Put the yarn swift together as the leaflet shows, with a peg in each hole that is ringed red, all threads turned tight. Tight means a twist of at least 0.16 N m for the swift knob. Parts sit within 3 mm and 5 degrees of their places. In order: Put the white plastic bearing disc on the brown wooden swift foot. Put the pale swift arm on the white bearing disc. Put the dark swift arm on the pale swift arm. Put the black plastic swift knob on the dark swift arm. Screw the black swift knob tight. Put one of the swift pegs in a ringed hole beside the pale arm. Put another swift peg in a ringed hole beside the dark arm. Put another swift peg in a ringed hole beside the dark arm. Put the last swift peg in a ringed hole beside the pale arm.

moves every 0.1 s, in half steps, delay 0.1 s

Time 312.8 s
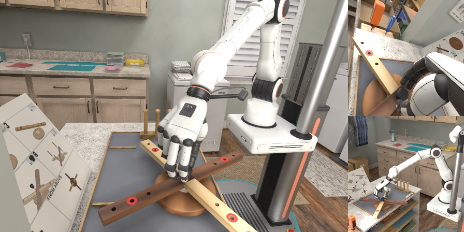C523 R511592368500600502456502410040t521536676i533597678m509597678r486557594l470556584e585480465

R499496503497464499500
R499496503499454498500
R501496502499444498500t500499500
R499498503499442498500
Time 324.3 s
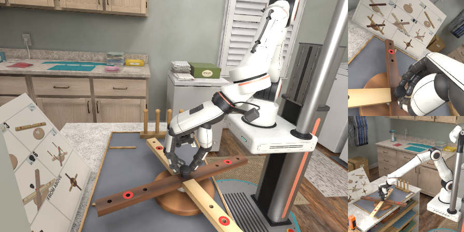C523 R511592372499600500400499505017t519544676i535589678m508575674r486561579l469560572e591482456

Rt503505499i499497499m500499500
Rt500499500i499501500m500499500
Rt500499500i500502500m500501500
Rt501499500i500502500m500502500
Rt501499500i500503500m500503500
Rt502494500i500506500m500513502r500499502l500499502
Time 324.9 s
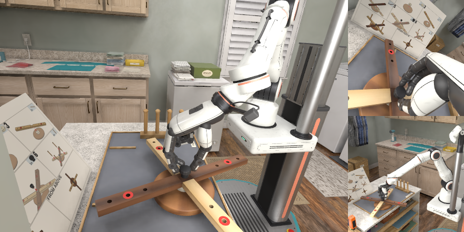C523 R510592371499600500400499506021t518541676i535590678m508576674r486561579l469560572e591482456

Rt503493500i499504500m501518503r500495505l501496504
Rt503495500m501514503r500497508l501498505
Rt502500500m501507502r500499505l501498508
Rr500500504
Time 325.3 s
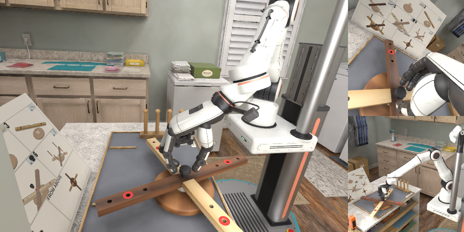C523 R510592371500600500400500506038t521535676i534595678m509593677r486557586l469557577e591482456

Rt500502501m500502501r500500503l501499506
R501494502r500500503l501500503
R501484502r500500503
R502470503r500500503l500500501
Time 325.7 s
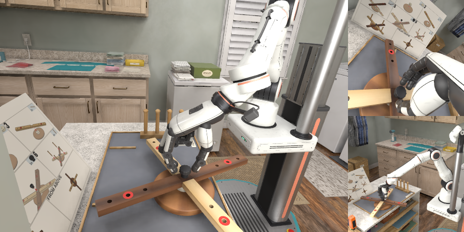C523 R510592371500600500400500506038t521537677i534595678m509595678r486557590l470556584e591482456

R500454507r500500503
R496442512500496500500
R490438525501490502500
R484440541501486504500r500500501
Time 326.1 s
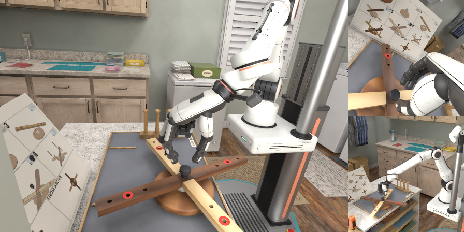C523 R510581373499600500400499504037t521537677i534595678m509596678r486557593l469556584e594479462

R474454562503478508500
R463470579502470511500
R460486588502468511500
R459492591502466511500
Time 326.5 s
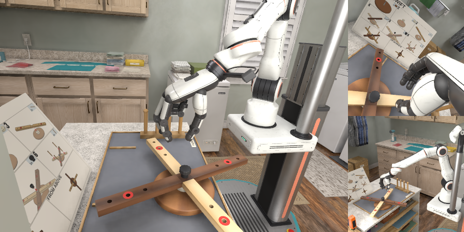C523 R503573387493600501401493485037t521537677i534595678m509596678r486557594l469556584e599474477

R459496594503466512500
R459496591503468512500
R469496573501474509500
R475496560501478509500
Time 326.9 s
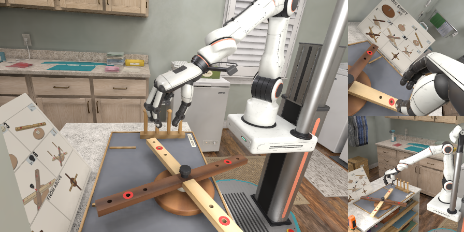C523 R494572406485599500409486460037t521537677i534595678m509596678r486557594l469556584e605472487

R476496554503480508500
R480496546502484506500
R485496539501488504500
R488498532501490504500
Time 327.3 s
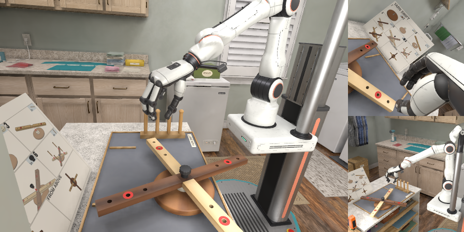C523 R489571416480598498417482448037t521537677i534595678m509596678r486557594l469556584e607471490

R488498532502488503500
R488498532501488502500
R488498532499490503500
R488498532501490504500
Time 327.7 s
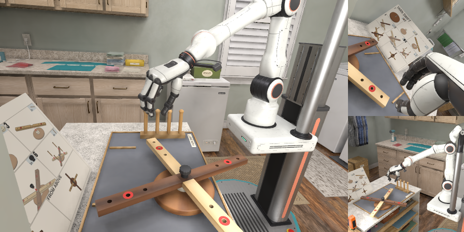C523 R486571423478598497422481441037t521537677i534595678m509596678r486557594l469556584e608471491

R486496533501488504500
R484496534501486504500
R483498535501486504500
R483498535501486504500
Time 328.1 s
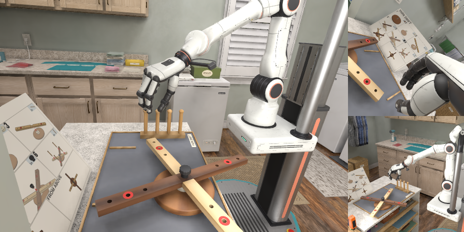C523 R483571429476597496427479435037t521537677i534595678m509596678r486557594l469556584e607471491

R482498538502486506500
R479500552503482508500
R472502566503476508500
R469514566502476506500
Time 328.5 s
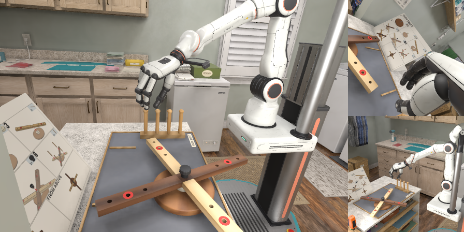C523 R478571440471596493439476424037t521537677i534595678m509596678r486557594l469556584e603472491

R475536552502482506500
R486552533502488503500
R495554515
R501546504
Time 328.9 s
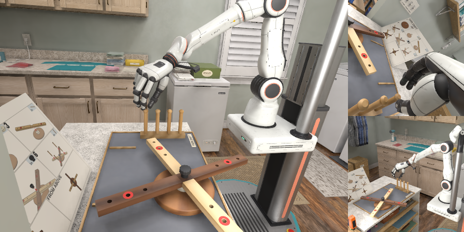C523 R473577449469595490449475417037t521537677i534595678m509596678r486557594l469556584e596473492

R501534502
R501518502
hold
R503498501
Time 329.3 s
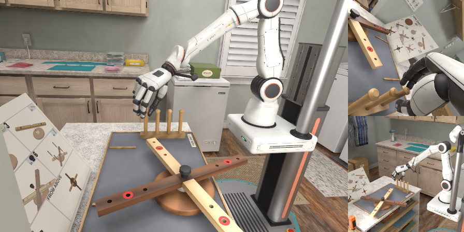C523 R473585450470595490449475417037t521537677i534595678m509596678r486557594l469556584e591474491

hold
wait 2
Rt500504500i500496500m500497500
R503498501t500506500i500494500m500495500
R506498501t500506500i500494500m500495500
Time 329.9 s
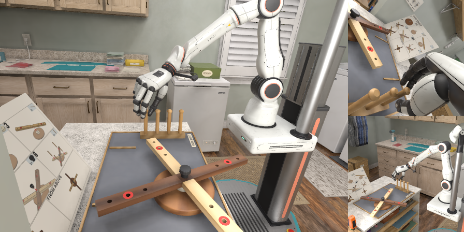C523 R473585450469595491449475417034t521539677i534593678m509594678r486557594l469556584e591474491

Rt500506500i500494500m500495500
Rt500505500i500494500m500495500
Rt500505500i500494500m500495500
Rt500506500i500494500m500495500
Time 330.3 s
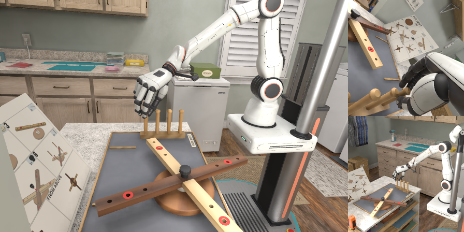C523 R473585450469595491449475417019t521546677i534585678m509587678r486557594l469556584e592473491

Rt500506500i500494500m500495500
Rt500506500i500494500m500495500
Rt500501500i500493500m500495500
Rt501513495i498494497m500495497r500500498l501500499
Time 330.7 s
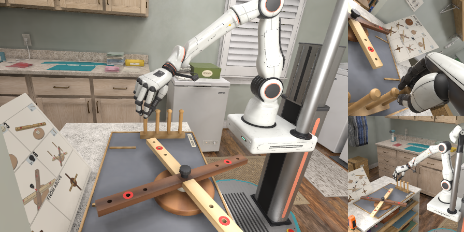C523 R473585450469595491449475417009t521551678i534579679m509582679r486557594l469556584e592473491

Rt503525490i497489495m499490494r500500496l501500496
Rt504536485i496486493m499487492r500500496
Rt504533486m499486493r500500496l501501496
Rt504531487i496484493r500500496l501501496
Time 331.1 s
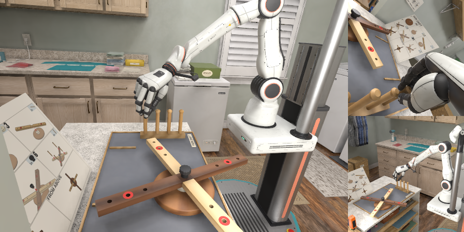C523 R473585450470595491449476417004t521555676i534578678m509581677r486557590l470556581e592473491

Rm499485493r500500496
R500486500r500501496l500501497
R503474501r500501496l500501497
R503460501
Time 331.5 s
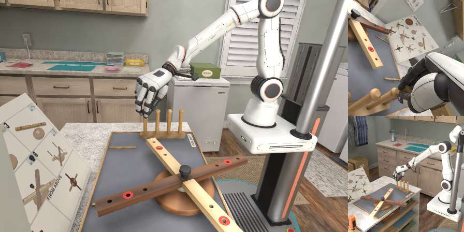C523 R473585450470595491449476417004t521555676i533578678m508581677r486557586l470557577e592473491

R505454497498498501500t503530488r499501496l500501497
R511448483498496501500
R520450465499494498500
R533460440498492497500r500502499l500501499
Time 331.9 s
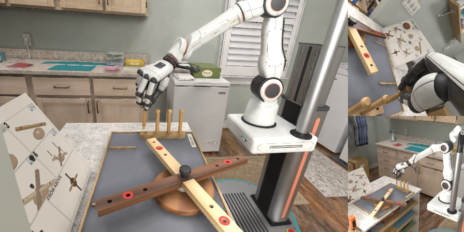C523 R475574447469595489451475416003t522555676i533578678m508580677r486558581l469559573e599472491

R542474425498488497500
R547482414497486495500
R547484412495486496500i497484493r499502499
R547482412495486496500
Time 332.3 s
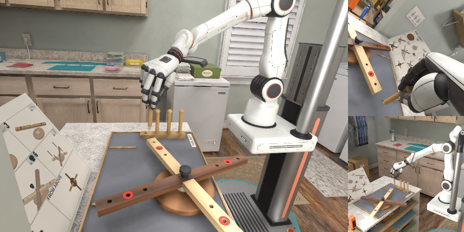C523 R484568429473595486458475413003t522555676i533578678m508580677r486560580l469560573e603472490

R548482413495486496500
R547482414495486496500
R547484412494486494500
R547484414494486494500
